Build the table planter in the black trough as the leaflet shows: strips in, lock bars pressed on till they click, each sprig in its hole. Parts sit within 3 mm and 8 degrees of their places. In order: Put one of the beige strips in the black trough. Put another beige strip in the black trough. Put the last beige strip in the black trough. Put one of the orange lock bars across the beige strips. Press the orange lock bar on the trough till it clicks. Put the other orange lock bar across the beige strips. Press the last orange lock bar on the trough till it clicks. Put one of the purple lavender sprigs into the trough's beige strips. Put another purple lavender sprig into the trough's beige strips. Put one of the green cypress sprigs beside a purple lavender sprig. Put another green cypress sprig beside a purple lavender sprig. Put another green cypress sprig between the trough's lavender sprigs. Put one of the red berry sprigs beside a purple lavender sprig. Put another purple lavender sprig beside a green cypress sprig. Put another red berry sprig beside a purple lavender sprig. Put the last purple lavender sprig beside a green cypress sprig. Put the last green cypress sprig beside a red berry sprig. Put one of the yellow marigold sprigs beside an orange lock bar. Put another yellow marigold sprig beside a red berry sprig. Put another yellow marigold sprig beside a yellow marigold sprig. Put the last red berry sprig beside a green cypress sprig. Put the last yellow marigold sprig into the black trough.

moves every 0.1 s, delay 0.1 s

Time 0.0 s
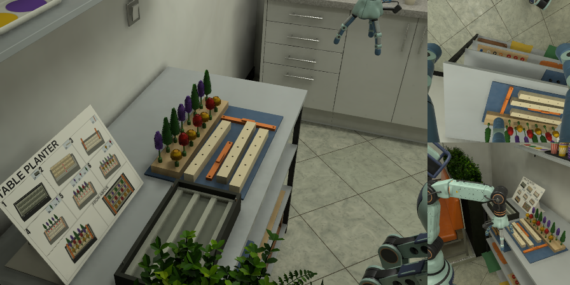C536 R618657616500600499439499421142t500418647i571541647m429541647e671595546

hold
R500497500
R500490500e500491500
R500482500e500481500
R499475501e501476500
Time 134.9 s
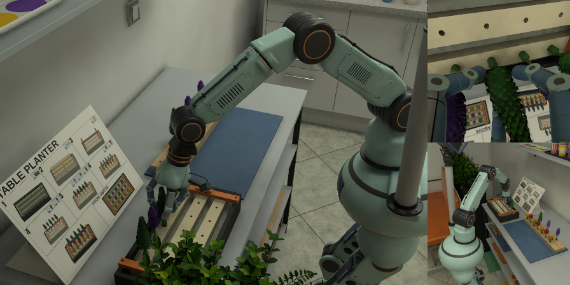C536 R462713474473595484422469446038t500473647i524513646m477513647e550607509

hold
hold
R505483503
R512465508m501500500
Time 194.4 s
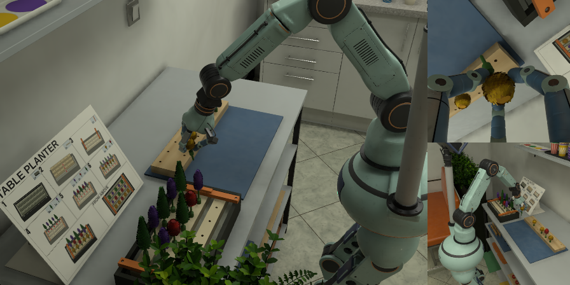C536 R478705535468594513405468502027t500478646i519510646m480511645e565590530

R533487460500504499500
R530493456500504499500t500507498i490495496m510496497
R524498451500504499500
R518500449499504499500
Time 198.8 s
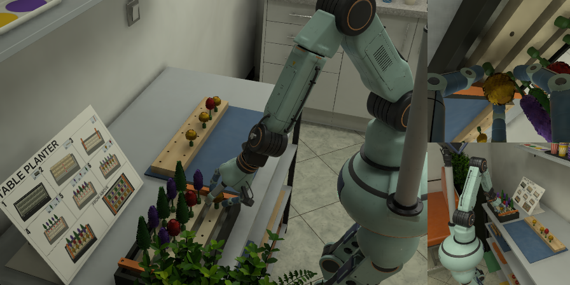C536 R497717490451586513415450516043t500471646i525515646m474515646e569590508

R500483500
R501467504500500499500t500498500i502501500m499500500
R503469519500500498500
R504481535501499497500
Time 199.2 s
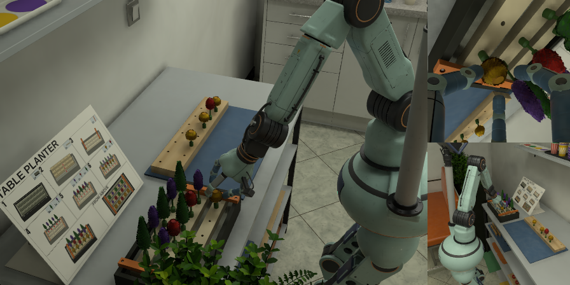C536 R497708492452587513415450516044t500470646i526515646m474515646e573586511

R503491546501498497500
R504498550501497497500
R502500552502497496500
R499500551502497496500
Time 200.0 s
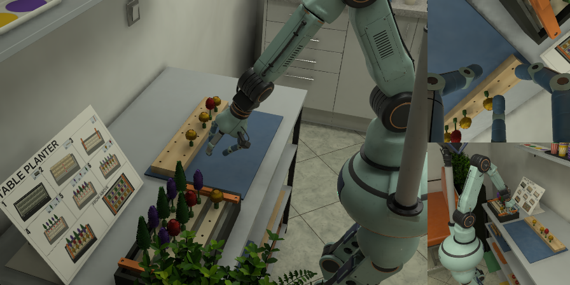C536 R496705534459591511409458508046t500469646i527516646m473515646e579581530

R480505547502497496500
R478507546502497497500
R476508546502497497500
R475509545501497497500
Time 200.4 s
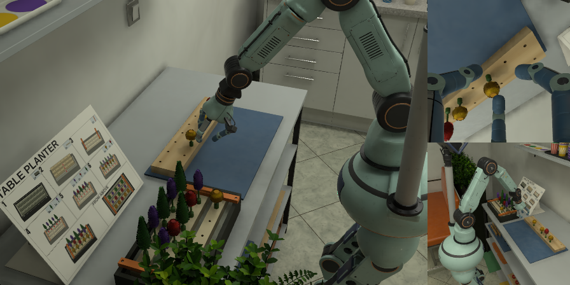C536 R489707552463592512407463504046t500469646i527516646m473515646e572586537

R475510545501497497500
R477509541502497497500
R486506525
R495502508
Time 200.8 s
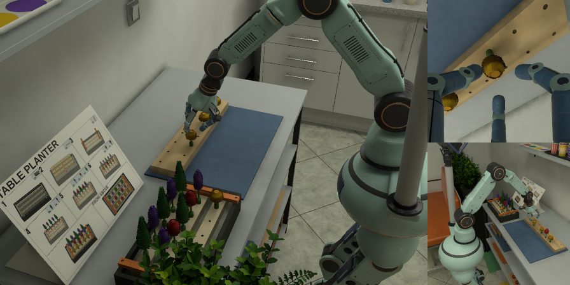C536 R478711572468594511405468499046t500469646i527516646m473515646e562595546

hold
hold
hold
hold
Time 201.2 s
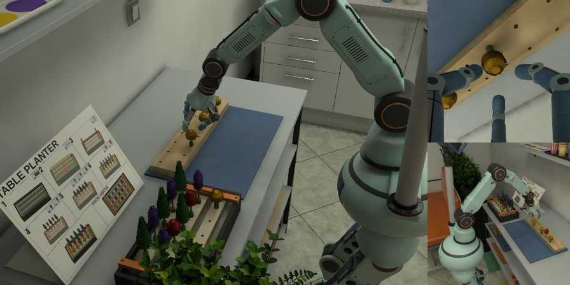C536 R477712574468594512405468498046t500469646i527516646m473515646e561596547

R500512499
R499523499
R498526500
R499521501
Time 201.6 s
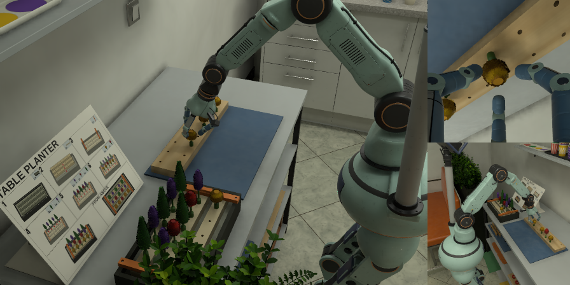C536 R477718573468594512405468498046t500469646i527516646m473515646e558598548

R501512500
R501505500
hold
Rt500504500i496498500m503498500
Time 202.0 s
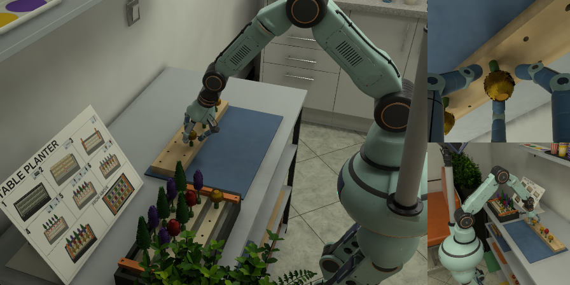C536 R477723574468594512405468498046t500469646i527516646m473515646e556601549

hold
Rt500504500m503498500
Rt500504500i497498500m503498500
Rt500504500i497498500m503498500
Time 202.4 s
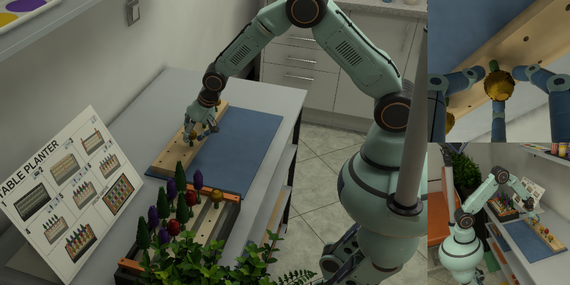C536 R477723574468594512405468498038t500473646i524514646m476514646e556601549

Rt500504500i497498500m503498500
Rt500504500i497498500m504498500
Rt500501500i499499500m501500500
Rt500504498i495497498m505497498
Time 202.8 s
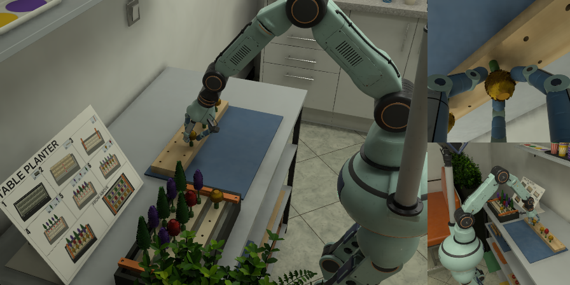C536 R477723574468594512405468498033t500476647i522513647m478513647e556601549

Rt500507497i490494496m509494496
Rt500508496i489494495m511493495
hold
Rm510495496
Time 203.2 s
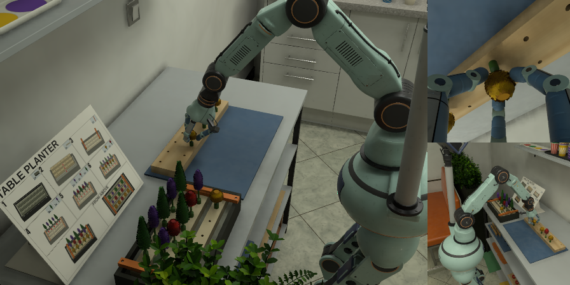C536 R477723574468594512405468498031t500477646i520512646m479512646e556601549

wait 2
R500487500
R501474498500501499500
R506469488
R512470477500502500500
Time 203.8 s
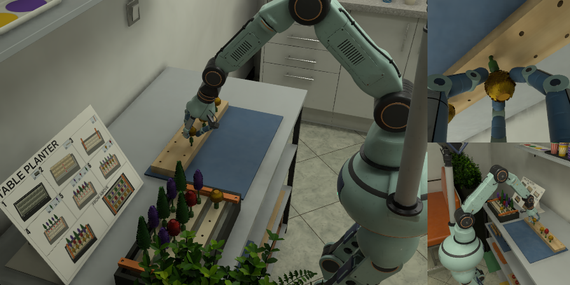C536 R477717573468594512405468499031t500477646i520512646m479512646e558598548

R518472466500503500500
R521476459500504500500
R522478458500504499500
R522477457499504499500
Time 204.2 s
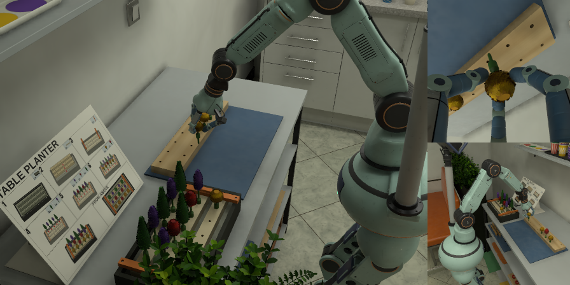C536 R484705560468594514405468503031t500477646i520512646m479512646e568588540

R521478457499504499500
R521479456499504499500
R518481454500504500500
R516483452500504500500
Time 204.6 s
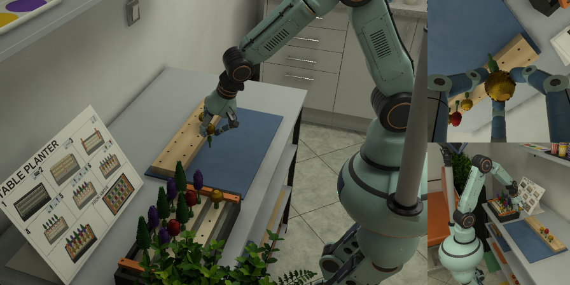C536 R493696541470594515406468508031t500477646i520512646m479512646e580581532

R513488449499503499500
R509492448499503499500
R505496448499504500500
R502498447499504500500
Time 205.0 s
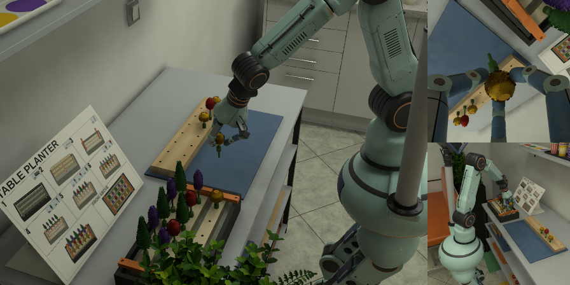C536 R499690519471594517406468514031t500477646i520512646m479512646e586578525

R501500446499504499500
R501500446499504499500
R499501447500503500500
R497503447500503500500
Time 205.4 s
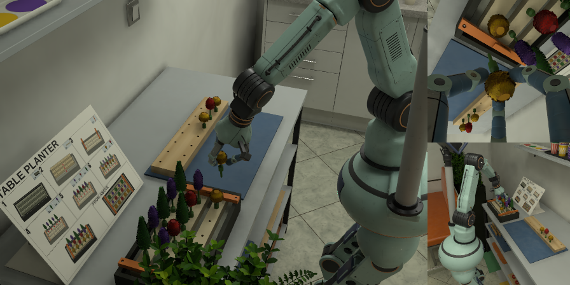C536 R500689499472594518407469519031t500477646i520512646m479512646e582581517

R492506448499504500500
R486508450499504500500
R480511453499504500500
R476514455500504501500
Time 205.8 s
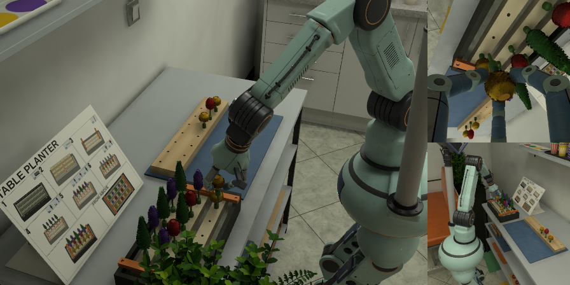C536 R497691473473594520408469525031t500477646i520512646m479512646e574587505

R472516456500503501500
R473517460499503501500
R481523473t500506498m510494495
R490526486
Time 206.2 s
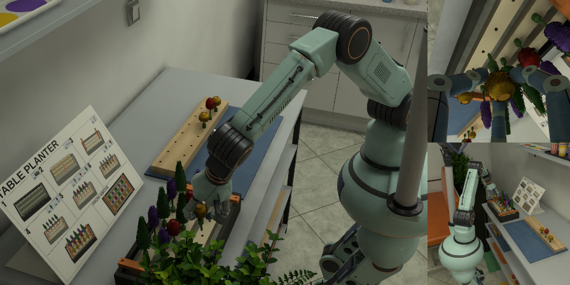C536 R486698454475594522410469530031t500477646i520512646m479512646e563602491

R496517496500500501500
R499506500
hold
hold
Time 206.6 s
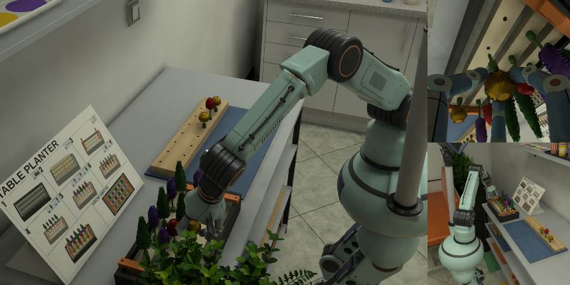C536 R483705451474594522411468531031t500477646i520512646m479511646e560608487

R501504498498500502500
R503508495497500503500
R502508498
R500506502
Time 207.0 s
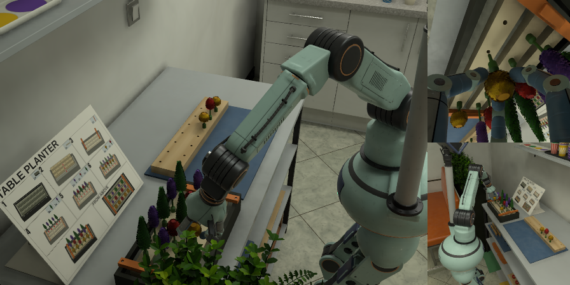C536 R483707450472594520411467532031t500477646i520512646m479511645e560607487

R499505504
R499505503
R499505502
R499505501
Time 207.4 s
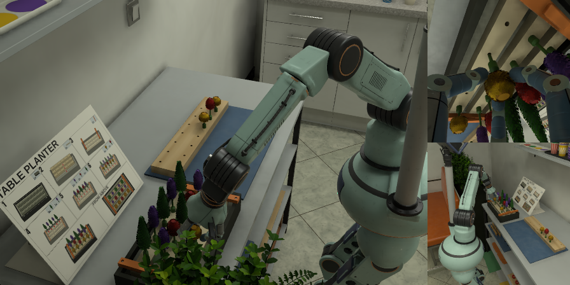C536 R483710451472594520411466532031t500477646i520512646m479511645e560608487

hold
hold
hold
R501505500
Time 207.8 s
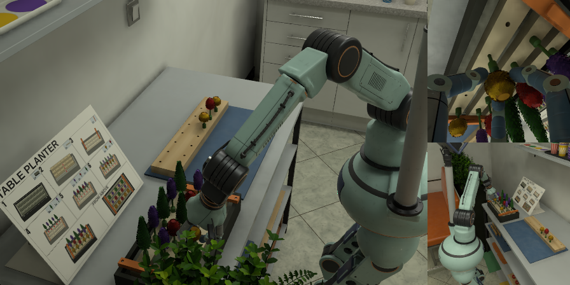C536 R483711451472594520411466532031t500477646i520512646m479511645e559608487

R501511499
R500514499
R500512499t500505499i493495497m507497498
R500507500t500502499i498498499m503499499
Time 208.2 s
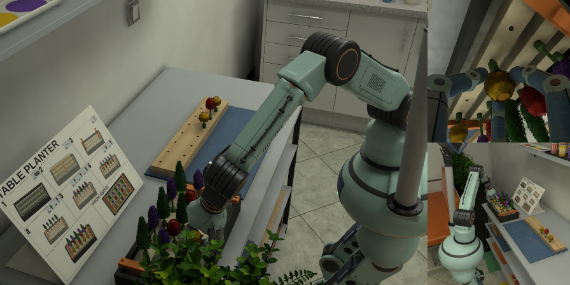C536 R483715451472594520411466532031t500477646i520512646m479511645e558610486

Rt500499500i501501500m499501500
Rt500497500i503502500m497501500
Rt500496500i503502500m497502500
hold
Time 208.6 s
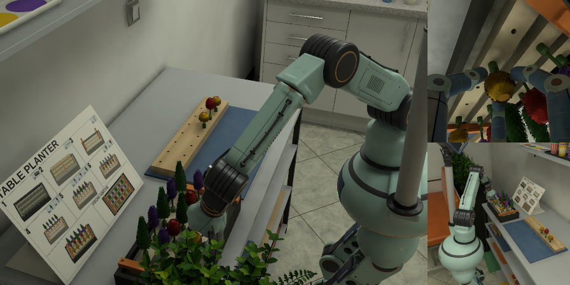C536 R483716451471594520411466532033t500476646i521512646m478512646e558611486

Rt500497500i502502500m498501500
Ri502501500m498501500
Rt500498500
Rm499501501
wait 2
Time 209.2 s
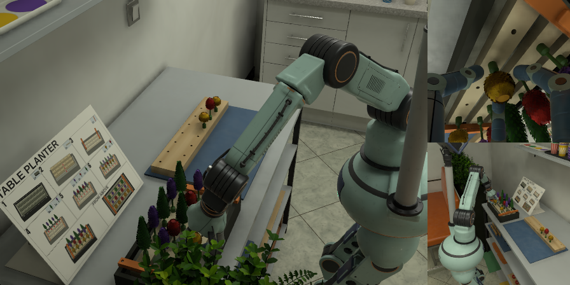C536 R483717451472594520411466532043t500470646i525514646m474515646e558611486

R500481501
R502464505t500499501i501501501m499501500
R509468521500498500500
R515483538500496500500t500499500
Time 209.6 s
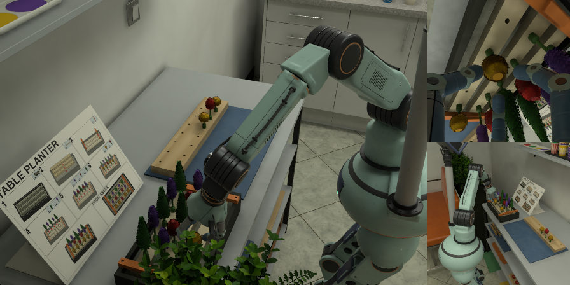C536 R484707452471594519411466532044t500470647i526515646m474515647e560606488

R518492548500495500500
R519498552501495499500
R520500552501495499500
R520500552501495499500
